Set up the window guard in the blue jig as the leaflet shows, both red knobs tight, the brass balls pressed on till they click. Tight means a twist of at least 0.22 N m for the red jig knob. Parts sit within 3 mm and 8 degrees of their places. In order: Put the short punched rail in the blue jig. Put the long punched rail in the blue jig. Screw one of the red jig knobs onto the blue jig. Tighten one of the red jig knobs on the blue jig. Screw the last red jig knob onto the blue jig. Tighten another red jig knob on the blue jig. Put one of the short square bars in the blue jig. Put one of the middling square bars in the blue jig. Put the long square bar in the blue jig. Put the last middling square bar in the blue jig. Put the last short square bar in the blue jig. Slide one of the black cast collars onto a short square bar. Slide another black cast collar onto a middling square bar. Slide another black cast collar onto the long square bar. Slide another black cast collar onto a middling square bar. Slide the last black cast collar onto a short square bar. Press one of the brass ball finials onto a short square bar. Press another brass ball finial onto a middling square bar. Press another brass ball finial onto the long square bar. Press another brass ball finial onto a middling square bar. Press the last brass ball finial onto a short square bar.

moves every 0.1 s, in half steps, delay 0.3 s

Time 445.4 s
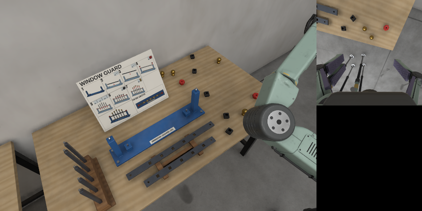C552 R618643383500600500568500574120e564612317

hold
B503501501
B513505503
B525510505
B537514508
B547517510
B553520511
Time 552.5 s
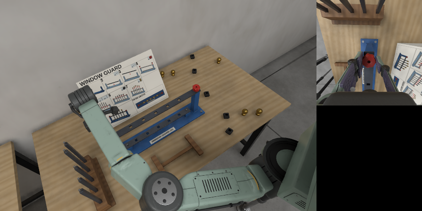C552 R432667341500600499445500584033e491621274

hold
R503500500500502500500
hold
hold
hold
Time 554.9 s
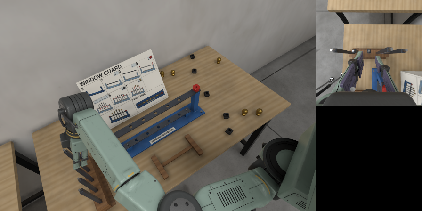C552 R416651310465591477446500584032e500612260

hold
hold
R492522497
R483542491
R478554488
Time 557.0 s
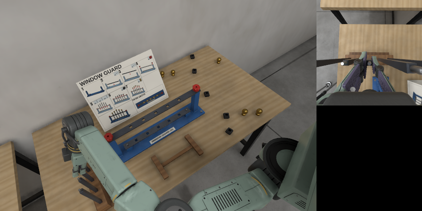C552 R410665306465591477446500584012e498619258

R500472500
R500444500
R500416500
R503404500500502503500
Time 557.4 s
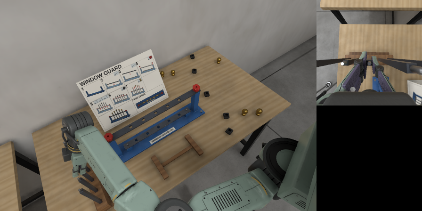C552 R410665306465591477446500584011e498619258

R514398506500512503500
R529406514500524500500e519468494
R550418522500540500500e518490472
R567432531500554500500e523500457
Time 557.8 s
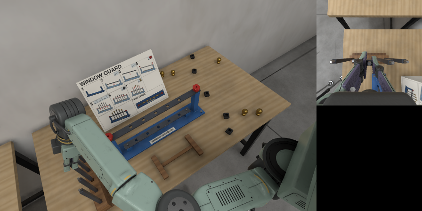C552 R412645306464591479449500586011e500610261

R572442537500560500500
R573444547499562499500
R571450556499562499500
R570456566500564500500
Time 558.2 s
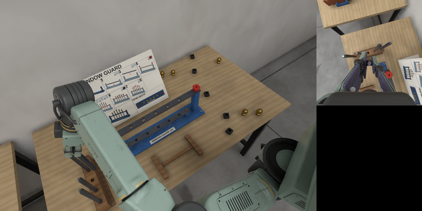C552 R424629313458591493484500599011e505608254

R565464573501562499500
R561470577500562497500
R556478587499564499500
R549486591500562500500
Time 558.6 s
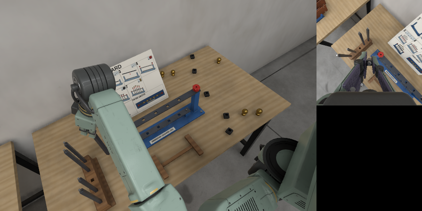C552 R438620324459591510524500597011e507607252

R545496595501562499500
R538506588501558499500
R525520562501544501500
R514526533501528501500
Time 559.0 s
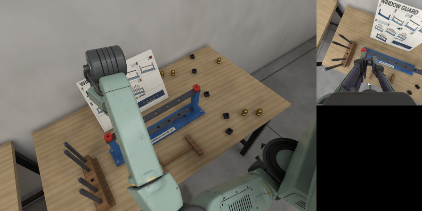C552 R449616343468591527565500576011e503608257

R507518513500514500500
hold
hold
hold
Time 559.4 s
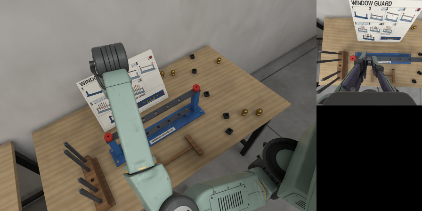C552 R454620354477591535584500554011e498613263

R499506499
R499512499503498500500
R499518499
R499528499500500500500
R500550500
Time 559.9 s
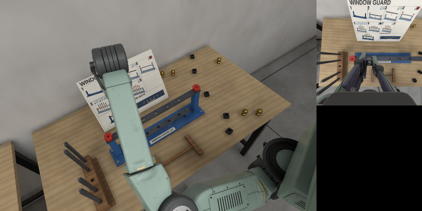C552 R454621354477591535584500554011e498615262

R500574500
R499586499
R500586497
R501586499
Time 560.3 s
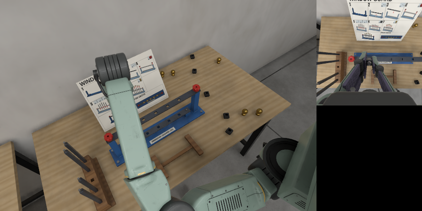C552 R454628354477591535584500554011e497618260

R501582499
R500562500
R500542500
R501518499
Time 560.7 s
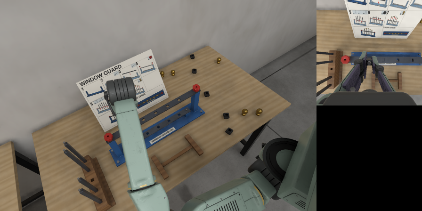C552 R454650354477591535584500554011e496632254

hold
hold
R500498500
R500502500
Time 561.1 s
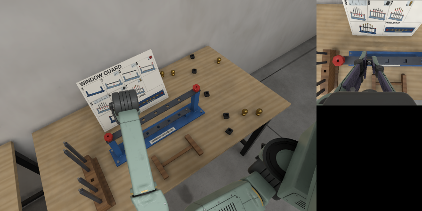C552 R454658354477591535584500554011e496635253

R500518500
R500536500
R500534500
R501520499
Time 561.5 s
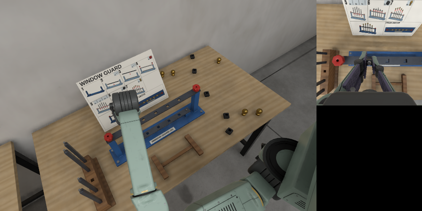C552 R454659354477591535584500554011e496636253

R501508499
hold
R500502500
hold
